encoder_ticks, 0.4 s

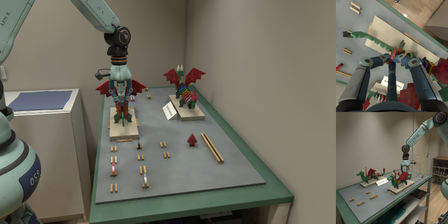R joints -39 23 110 -8 45 -50, 358 278 135, 0 -5 -100, -8 100 -5, 3, tips 0 -12 147, 6 4 145, -7 4 145. Torso joints 310. Base. Camera 425 -735 514, 11 91 -39, 99 -11 1
1605,2314,3296,1960,2555,1479,3,0,-12,147,6,4,145,-7,4,145,310,0,0,2048

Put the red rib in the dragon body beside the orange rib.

1607,2326,3289,1956,2564,1476,0,0,2,139,1,-6,139,-1,-7,139,310,0,0,2048
